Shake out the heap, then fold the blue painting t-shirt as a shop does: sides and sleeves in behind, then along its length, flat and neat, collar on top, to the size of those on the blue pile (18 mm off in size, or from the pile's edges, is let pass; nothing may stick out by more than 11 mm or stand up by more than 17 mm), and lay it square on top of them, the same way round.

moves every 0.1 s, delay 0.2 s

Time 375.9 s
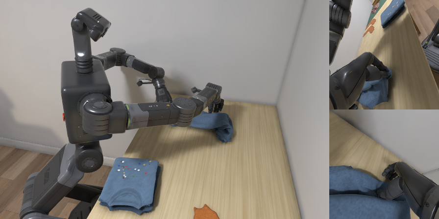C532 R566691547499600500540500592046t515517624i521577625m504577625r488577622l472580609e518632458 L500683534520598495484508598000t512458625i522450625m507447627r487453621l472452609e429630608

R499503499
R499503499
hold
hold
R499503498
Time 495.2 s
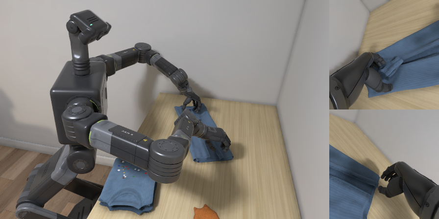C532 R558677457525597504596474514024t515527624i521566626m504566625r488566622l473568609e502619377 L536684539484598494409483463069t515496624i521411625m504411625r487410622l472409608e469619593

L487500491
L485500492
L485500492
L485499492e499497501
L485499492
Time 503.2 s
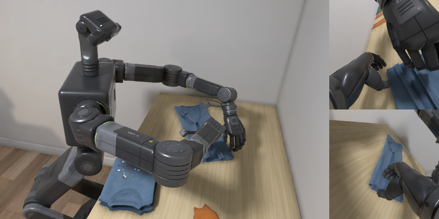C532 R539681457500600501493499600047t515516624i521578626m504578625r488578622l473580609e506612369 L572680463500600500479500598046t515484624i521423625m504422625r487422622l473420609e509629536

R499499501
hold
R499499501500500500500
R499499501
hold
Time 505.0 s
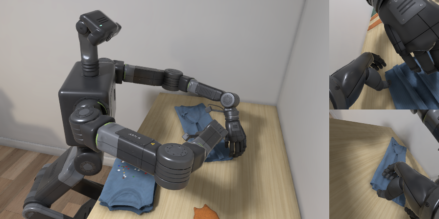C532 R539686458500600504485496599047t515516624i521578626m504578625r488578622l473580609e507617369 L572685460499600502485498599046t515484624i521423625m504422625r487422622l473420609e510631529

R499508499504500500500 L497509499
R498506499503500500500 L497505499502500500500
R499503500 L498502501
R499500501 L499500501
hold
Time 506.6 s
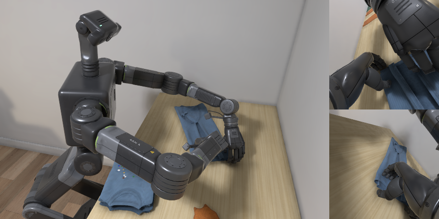C532 R539692457499600509485491598047t515516624i521578626m504578625r488578622l473580609e506623368 L572692460499600506485494599046t515484624i521423625m504422625r487422622l473420609e509634526

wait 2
L499503502i499499501
Li499498501m500500501
hold
Rt500501500
hold
R498502501499500500500 L499504502499500500500i500497500
R498502502497500500500 L499503502498500499500
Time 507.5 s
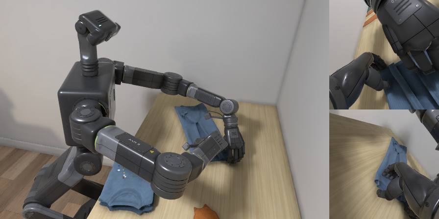C532 R539692457499600509485491599047t515516624i521578626m504578625r488578622l473580609e506623368 L572692460499600505485495599046t515484624i521424625m504422625r487422622l473420609e509634526

R498502502496500500500 L499503502497500499500t501499500m500499500
R498501502496500499500 L499503502497500499500i500497500
R498501501 L499503502498500500500i500499500
Li500501500
R499502500 Li500502500
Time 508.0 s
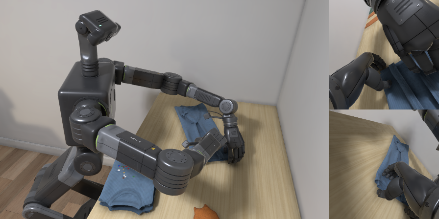C532 R539692458500600503485497599046t515516624i521577625m504578625r488578622l473580609e507621370 L572692460501600501485499599048t515484624i521420625m504422625r487422622l473420609e509635528

Rt500499500m500500501
Lm500501500
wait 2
Rt500505500i500495500m500495500r500495500l500496500 L499503502t500495500i500505500m500505500r500505500l500505500
R499502502 L498503503m500505500
Rt500505500i500495500m500495500r500494500l500496500 L498503504i500505500m500505500r500506500l500505500
R499502502t500504500i500495500m500495500r500494500l500496500 L498503504t500496500i500505500m500505500r500506500l500505500
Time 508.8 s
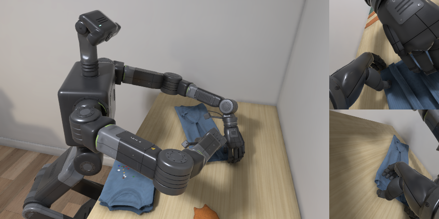C532 R539692458500600504485496599045t515517624i521577625m504576625r488577622l473579609e507621370 L572692460500600502485498599046t515484624i521423625m504424625r487423622l473422609e509635528

R498502502t500504500i500495500m500495500r500494500l500496500 Lt500496500i500505500m500505500r500506500l500505500
R498503502t500504500i500494500m500495500r500494500l500496500 L499503503t500496500i500505500m500505500r500506500l500505500
R499503502t500504500i500494500m500495500r500494500l500495500 L499503504t500496500i500505500m500505500r500506500l500505500
R499503502t500504500i500494500m500495500r500494500l500495500 L498503504t500496500i500505500m500506500r500506500l500505500
R499503502t500505500i500494500m500495500r500494499l500495500 L498503504t500496500i500506500m500506500r500506500l500505500
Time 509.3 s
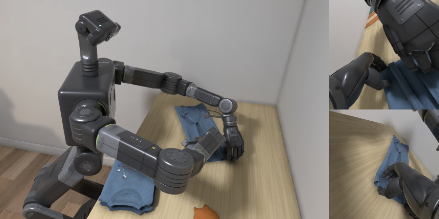C532 R539692459500600504485496599031t515524624i521570626m504569625r488567622l472572609e507621370 L572692461500600502485499599032t515480624i521432626m504432626r487433622l472430609e509635529

R499503501t500505500i500493500m500495500r500494499l500495500 L499503504t500496501i500506500m500506500r500506500l500505500
R499503501t500505500i500493500m500495500r500494500l500494500 L499503504t500496501i500506500m500506500r500506500l500505500
R499503501t500505500i500493499m500495500l500494500 L498503503t500495500i500506499m500506499r500506499l500505500
R499503501t500505500i500492499m500495500r500495500l500494500 L498503503t500494500i500506500m500506500r500506499l500505500
R499503501t500505500i500493500m500495500r500495500l500494500 L499503503t500493500i500505500m500505500r500506500l500505500
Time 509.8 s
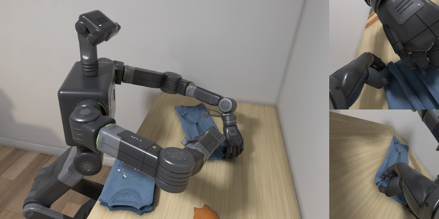C532 R539692460500600504485496599017t515530625i521562626m504562625r488557622l472563609e508621371 L571692462500600501485499599018t515474625i521440626m504441626r487443622l472438609e509636531

R498503501t500506500i500494500m500495500r500495500l500494500 L499503504t500493500i500505500m500505500r500505500l500506500
R498504501t499506500i500492499m500494500r500495500l501494500 L499503504t500492499i500507499m500506499r500505500l500506500
R498504501t499507499i500492498m500494499r500495500l501494500 Lt500496499m500506499l501506500
R498503500t500506499i500497499m500494499l500495500 Lt501490498i500506498m500503499
Rt500504498m500494499r500498499 L499503502t502475492i499512495m501506497
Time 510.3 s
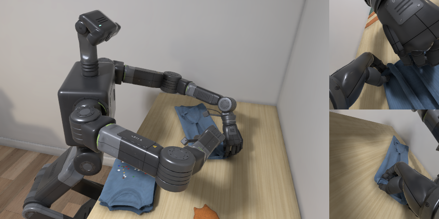C532 R538692462500600504485496599004t515535626i521554626m504555626r488550622l472553610e509621372 L571692464500600501485499599004t515468625i521448626m504450626r487452622l472448609e508636532

Rm500494499 Lt504463483i498518491m501509494
R499503500499500501500t501514496i499493498m500497498 Lt505460480i497521490m501511494
Rt502528490i498486495m501494497
R499503499t504540481i498479490m501491494 Lt505461480i497522489
Rt505542478i498478489m501490494 Lt505460480i497522489m500513493
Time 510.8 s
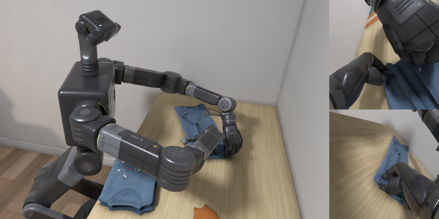C532 R538692462500600503485497599002t515535625i521553626m504552626r488547621l472549610e509621373 L571692464500600501485499599001t515465625i522449626m505450626r487453622l473451609e508636533

hold
hold
R498503500i497477489m501489494
R498502500499500500500 L498502501
R498499500t505541478 L498499501
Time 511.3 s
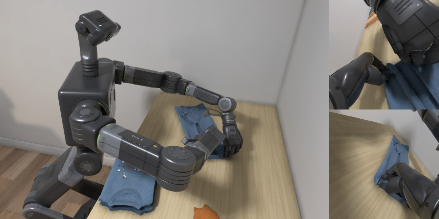C532 R539692462500600503485497599000t515538625i522553626m503553625r488547622l472549610e509621372 L571692464500600501485499599001t515465625i521449626m507450626r487453622l473451609e508636533

R498495500498500500500m503489495 L499495501
R499490500497500500500 L499490500499500500500
R499486500 L499485499
R499483499m501488494 L499482498
R499483497499500500500 L500483497
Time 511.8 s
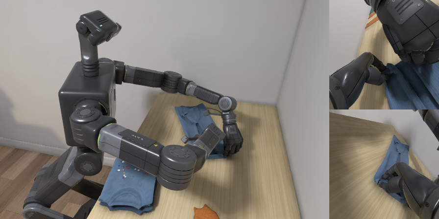C532 R539690461500600501486499599000t515539625i522553626m504553626r488547622l472549610e509619373 L571690464500600501485499599001t515465625i521449626m507449626r487453622l473451609e509635533

R500484496 L500484495
R500488495 L499487496
R500490496 L499490496
R499494497 L499494498
hold
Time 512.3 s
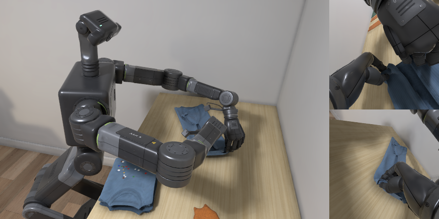C532 R539683459500600500485500599000t515539625i522553626m503553626r488547621l472549610e508616371 L572683462500600500485500599001t515465625i521449626m507449626r487453622l473451609e509632533

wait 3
R499499501
hold
R499499500 L499499500
R499499497 L500499497499500500500
R500499493e498498497 L500499493498500500500
R501500488 L500500488498500500500
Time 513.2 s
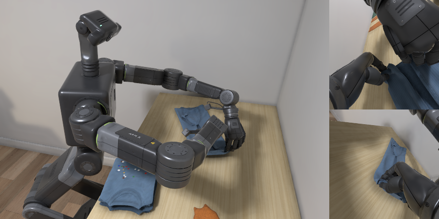C532 R539681458500600499485501599000t515539625i522553626m503553626r488547621l472549610e507615370 L572681461500600500485500599001t515465625i521449626m507449626r487453622l473451609e510631532

R502500485 L501500484498500500500
R502501482 L501500482498500500500e501496481
R502500481 L501500481497500499500e501494482
R502500480 L502500482497500499500
R502500481 L502500482497500499500
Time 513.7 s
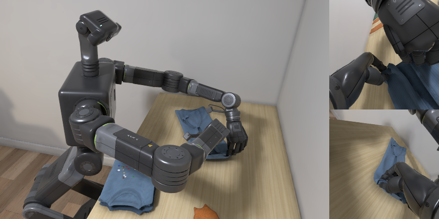C532 R540682451500600500485500599000t515539625i522553626m503553626r488547621l472549610e504616365 L573682453500600497485503599001t515465625i521449626m507449626r487453622l473451609e510630524

R502501481 L501501481497500499500
R502500482 L502500482497500499500
R502500483 L502500483497500500500
R501500485500500500500 L501499486
R501500489 L499500489498500499500
